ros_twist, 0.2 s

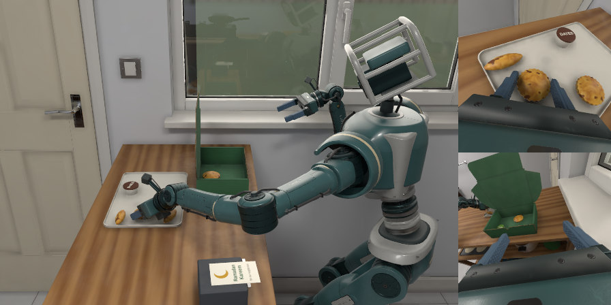R 451 -148 202, 66 65 -38, 70 -71 0, 110. L 586 477 20, 79 -7 -61, -8 -100 1, 65. Base. Camera -314 1252 765, 54 -73 -42, -80 -60 1

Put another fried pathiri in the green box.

right_twist: {linear: {x: 0.000, y: 0.000, z: 0.000}, angular: {x: 0.00, y: 0.00, z: 0.00}}
right_gripper: {position: 0.110}
left_twist: {linear: {x: 0.000, y: 0.000, z: 0.000}, angular: {x: 0.00, y: 0.00, z: 0.00}}
left_gripper: {position: 0.062}
cmd_vel: {linear: {x: 0.000, y: 0.000}, angular: {z: 0.00}}
